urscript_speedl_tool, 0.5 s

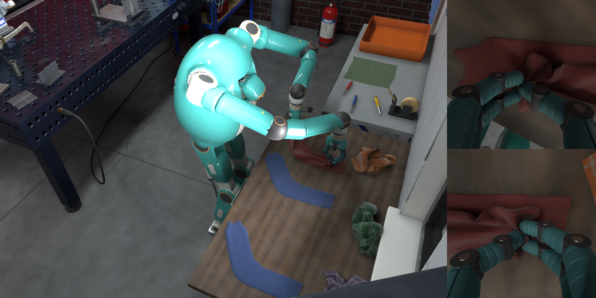R 437 1268 1199, 1 100 0, 90 -1 -44, 0, tips 0 -5 142, 12 6 145, -12 6 145. L 287 1269 1410, 0 100 1, 13 1 -99, 0, tips 0 6 142, 12 -6 145, -12 -7 145. Base. Camera 2078, -3 70 71, 100 4 0

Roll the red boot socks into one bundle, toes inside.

speedl(in_tool([0.000, 0.003, 0.011, 0.00, 0.00, 0.00]), a=5) # right
rq_move(255) # right
set_thumb([0.000, -0.020, 0.014]) # right
set_index([0.000, 0.016, 0.009]) # right
set_middle([0.000, 0.015, 0.009]) # right
speedl(in_tool([0.001, -0.003, 0.011, 0.00, 0.00, 0.00]), a=5) # left
rq_move(255) # left
set_thumb([0.000, 0.011, 0.009]) # left
set_index([0.000, -0.010, 0.006]) # left
set_middle([0.000, -0.008, 0.006]) # left
set_base([0.000, 0.000, 0.000])
